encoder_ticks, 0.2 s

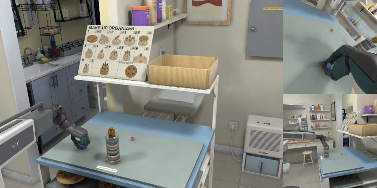R joints -23 80 159 -38 -79 93, 693 155 30, 0 0 -100, 46 -89 0, 15, tips 15 33 122, 23 62 123, 6 64 123, -9 31 76, -18 32 67. Torso joints 697. Base. Camera -277 -718 775, 83 44 -35, 46 -89 -4
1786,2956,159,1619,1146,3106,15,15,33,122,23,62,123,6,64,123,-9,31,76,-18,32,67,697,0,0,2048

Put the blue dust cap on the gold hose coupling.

1786,2959,159,1619,1144,3105,0,16,44,117,23,57,121,6,56,120,-9,30,72,-16,31,64,697,0,0,2048
